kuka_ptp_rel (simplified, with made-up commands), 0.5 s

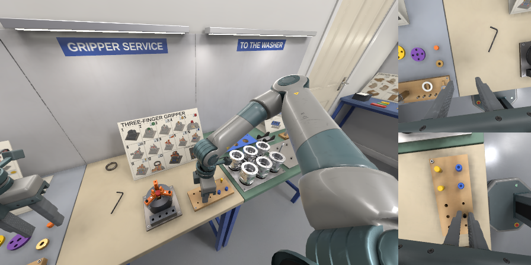R joints 107 39 -125 138 -98 64 21, 411 -186 37, 0 0 -100, -97 25 0, 16. L joints 104 61 -96 129 -81 90 -111, 460 294 162, 0 0 -100, 0 -100 0, 54. Torso joints 665. Base. Camera 136 -37 588, 75 -34 -57, -41 -91 0

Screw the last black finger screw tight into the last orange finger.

R: PTP_REL {A1 -0.15, A2 0.00, A3 0.12, A4 -0.08, A5 -0.03, A6 0.07, A7 -0.03}
L: PTP_REL {A1 0.02, A2 -0.06, A3 0.01, A4 -0.03, A5 0.03, A6 0.03, A7 0.03}
